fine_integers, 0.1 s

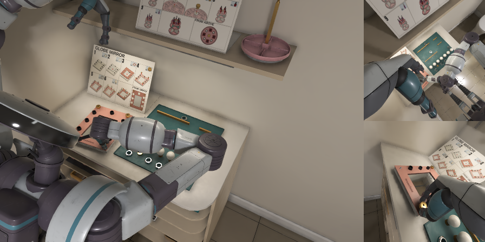R 495 150 50, 1 0 -100, 76 65 1, 15, tips 21 40 153, 34 78 155, 8 74 154. L 575 153 587, -68 0 -74, -71 27 65, 119, tips 21 14 152, 30 -130 154, 6 -130 154. Base. Camera -89 -512 1017, 65 28 -70, 42 -91 3
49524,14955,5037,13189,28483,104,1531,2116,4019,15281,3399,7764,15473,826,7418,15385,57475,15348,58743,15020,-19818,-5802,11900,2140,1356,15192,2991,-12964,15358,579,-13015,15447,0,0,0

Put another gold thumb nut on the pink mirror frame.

49507,15054,5137,12940,28598,105,1428,2016,4019,15281,3399,7864,15473,826,7518,15385,57475,15374,58721,15019,-19817,-5797,11900,2141,1352,15194,2991,-12961,15359,579,-13013,15448,15,3,-2
